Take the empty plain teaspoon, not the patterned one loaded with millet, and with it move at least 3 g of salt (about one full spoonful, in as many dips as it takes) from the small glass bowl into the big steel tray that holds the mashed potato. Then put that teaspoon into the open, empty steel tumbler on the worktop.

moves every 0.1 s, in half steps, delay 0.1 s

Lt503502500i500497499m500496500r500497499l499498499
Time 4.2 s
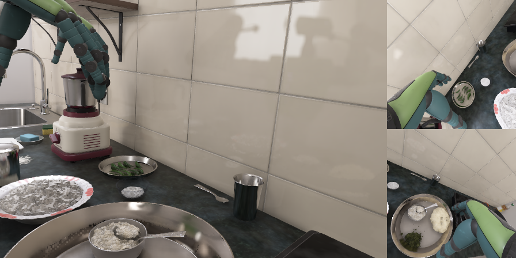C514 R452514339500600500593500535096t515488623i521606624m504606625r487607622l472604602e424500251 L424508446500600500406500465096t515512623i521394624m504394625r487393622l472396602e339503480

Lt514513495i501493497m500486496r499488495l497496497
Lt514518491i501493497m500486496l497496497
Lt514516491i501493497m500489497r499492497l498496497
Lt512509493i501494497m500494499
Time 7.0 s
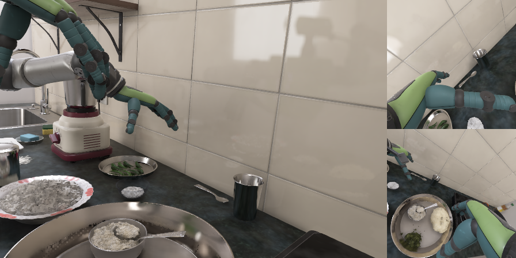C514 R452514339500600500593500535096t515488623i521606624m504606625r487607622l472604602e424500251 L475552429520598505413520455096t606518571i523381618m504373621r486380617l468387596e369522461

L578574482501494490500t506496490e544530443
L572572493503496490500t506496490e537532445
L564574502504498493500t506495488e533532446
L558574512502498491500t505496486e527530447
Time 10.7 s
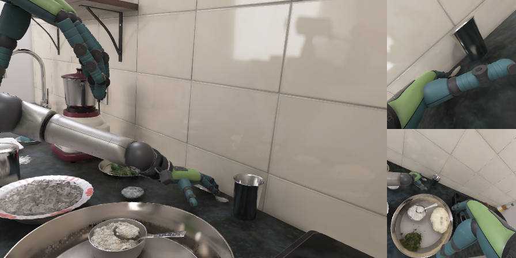C514 R452514339500600500593500535096t515488623i521606624m504606625r487607622l472604602e424500251 L506599433528595514418532453096t622499532i523380618m504374621r486380617l467386595e389540418

L488496492496498507500m499502501
L478492486492498512500i500495496m499501501
L472490484491498513500i500501500m499500501
L469490484491496516500i500502501
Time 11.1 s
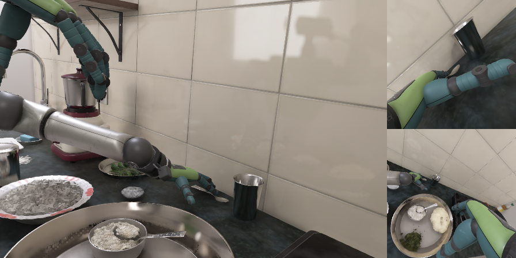C514 R452514339500600500593500536096t515488623i521606624m504606625r487607622l472604602e424500251 L503597431523597511417525451096t622499532i523377615m504373620r486380617l467386595e388540423

L469490481491496516500i500499499m500500501
L470490480491498513500i500494497m501501502
L469494481492498512500m502502502
L467494480494496510500i500497498m502504501
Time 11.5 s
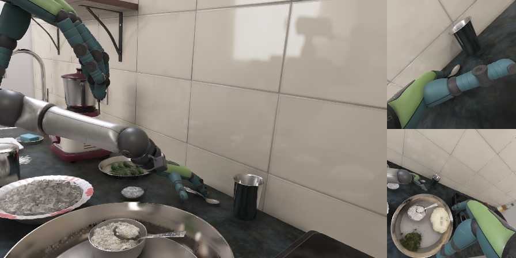C514 R452514339500600500593500536096t515488623i521606624m504606625r487607622l472604602e424500251 L496595427513599506416514448096t622499532i523376615m504371621r486380617l467386595e386540430

L467496480496496507500i500502502m501502500
L467498483496496505500i500504503m500500498
L472494484i500506503m498500498
L479488490497498503500i500506503m498501499e494492516
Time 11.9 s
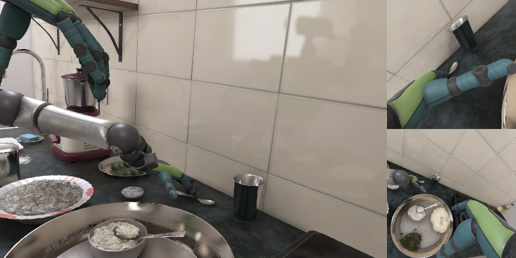C514 R452514339500600500593500536096t515488623i521606624m504606625r487607622l472604602e424500251 L489594422509600503417509445096t622499532i523376615m505372620r486380617l467386595e383541435

L492472501496500505500i500508504m499501501
L504456517493504505500i500504503
L513454540487510502500i500500501
L518458562483516499500i500496498
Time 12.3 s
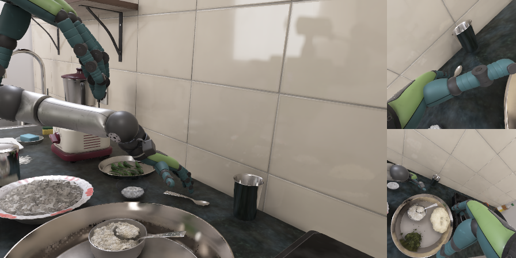C514 R452514339500600500593500535096t515488623i521606624m504606625r487607622l472604602e424500251 L487587424506600499416505447096t622499532i523383619m504373620r486380617l467386595e382538439

L517464575481518497500
L519466574480518496500
L515472560484516497500
L512480544490512497500i500498499
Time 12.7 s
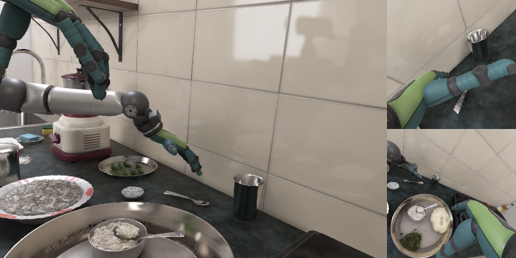C514 R452514339500600500593500535096t515488623i521606624m504606625r487607622l472604602e424500251 L491579439507598484409500458096t622499532i523381618m504373620r486380617l467386595e380534444

L507490522494506498500
hold
hold
hold
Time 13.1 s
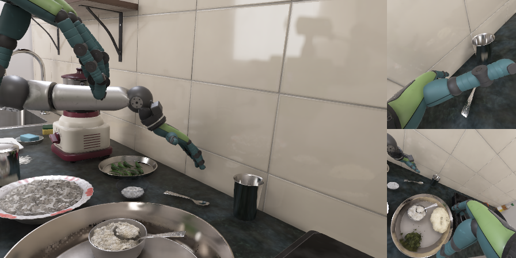C514 R452514339500600500593500535096t515488623i521606624m504606625r487607622l472604602e424500251 L493577443507598480407499462096t622499532i523379617m504373620r486380617l467386595e381533444

hold
Lt497505515i499502501m500508503r500502501
Lt481515546i496507503m500541504r500524505l501506505
Lt456518567i494512505m501573481r502563492l506539512
Lt428511566i494512505m502567460r504573461l511568493
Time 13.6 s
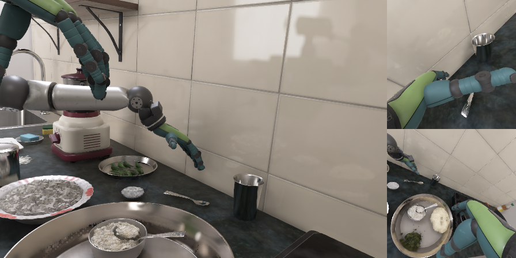C514 R452514339500600500593500535096t515488623i521606624m504606625r487607622l472604602e424500251 L493577443507598480408499462096t617507552i521382618m504389625r486388620l467387596e381533444

Lt415498545m502536457r503548449l510563462
Ll505533455
Lt469494506m501503491l504507474
Lm501501494r500500494l503499492
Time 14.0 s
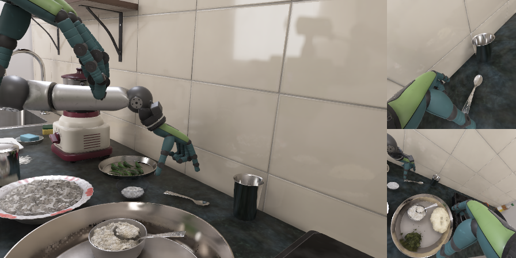C514 R452514339500600500593500536096t515488623i521606624m504606625r487607622l472604602e424500251 L492577443507598480408499462075t525515622i516394623m506456581r490461573l476462569e381533444

Lt496499500r500499495l502499497
L500500500l501499497
hold
hold
